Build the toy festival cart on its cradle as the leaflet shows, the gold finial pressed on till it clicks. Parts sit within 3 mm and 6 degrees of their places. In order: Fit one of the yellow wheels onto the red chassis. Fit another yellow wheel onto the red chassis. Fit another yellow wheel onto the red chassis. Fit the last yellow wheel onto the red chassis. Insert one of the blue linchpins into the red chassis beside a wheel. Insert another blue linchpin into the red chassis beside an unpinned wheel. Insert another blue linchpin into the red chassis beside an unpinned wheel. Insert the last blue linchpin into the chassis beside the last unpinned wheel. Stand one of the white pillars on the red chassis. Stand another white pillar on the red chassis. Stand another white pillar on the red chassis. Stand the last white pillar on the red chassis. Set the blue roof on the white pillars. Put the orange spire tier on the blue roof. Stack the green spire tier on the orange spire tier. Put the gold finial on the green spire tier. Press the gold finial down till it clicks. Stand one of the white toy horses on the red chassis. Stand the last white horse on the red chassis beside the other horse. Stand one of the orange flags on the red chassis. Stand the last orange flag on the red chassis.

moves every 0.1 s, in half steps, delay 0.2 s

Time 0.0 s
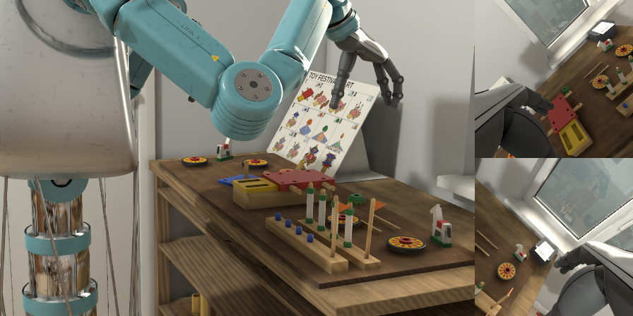C514 R557555585500600500593500537096t515488623i521606624m504606625e502546524 L489566668500600500407500463096t515512623i521394624m504394625e423574664

hold
R496506510502496498500 L500502508500504498500e492502514
R488514524502490496500 L498508518500510494500e476502538
R478526544504484494500 L496516532500516492500e456504558
R469536560508478490500 L494520544502522488500e437502569
R463544572508472488500 L494524550502528486500e427498565
R461546574508470488500 L494524552502530486500e424496553
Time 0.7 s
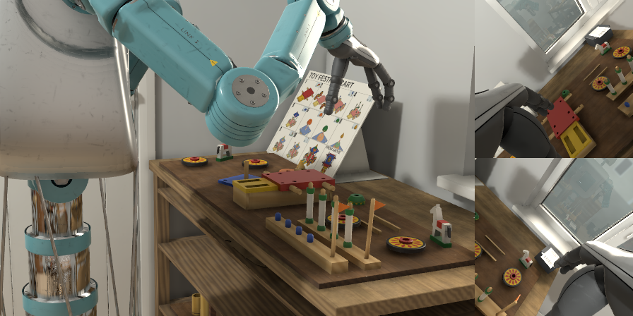C514 R554558590503600502590497543096t515488623i521606624m504606625e501549525 L489568672503600500405503469096t515512623i521394624m504394625e418575671

R461546576510470488500 L494526554500528486500
R461548576510470488500 L494526556500528484500
R463546574510472488500 L494526554502528484500
R465544570508474490500 L494524552502528486500
R469538560508476492500 L496520544500524488500
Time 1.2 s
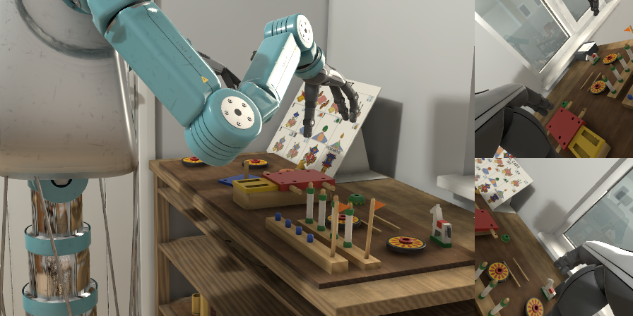C514 R545570610512599512574483565096t515488623i521606624m504606625e494557529 L488574686516599499401516495096t515512623i521394624m504394625e399573685

R478530546506482492500 L496514534500518490500
R486518526504490494500 L498508520500510494500
R494506510502496498500 L498504508
L500502502
hold
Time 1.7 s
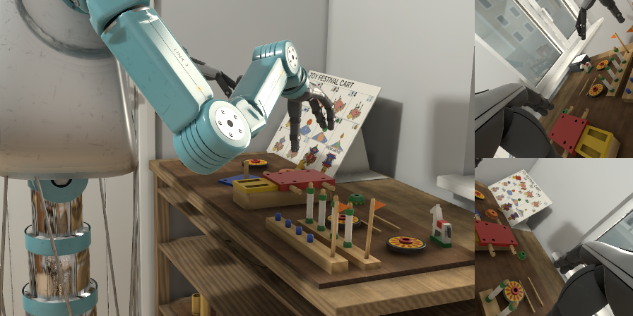C514 R538579625516597520560474576096t515488623i521606624m504606625e490562533 L487578696526597496404526514096t515512623i521394624m504394625e389569692

R500500500
B502503500
B509511500
B518521500
L502504506500500500500 B526531501
B532539501
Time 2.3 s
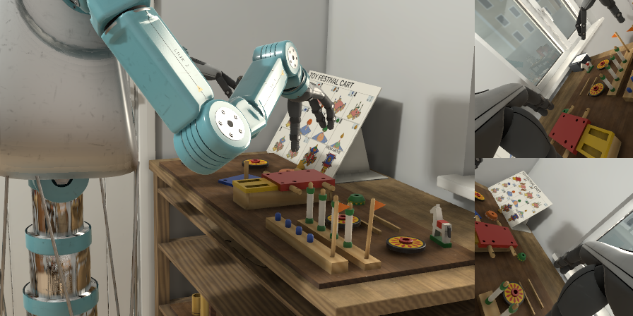C514 R538578625516597520560474576096t515488623i521606624m504606625e491562535 L487578697526597496404526514096t515512623i521394624m504394625e390569694

B536544501
B538547500
B538547500
B537545501
B533540501
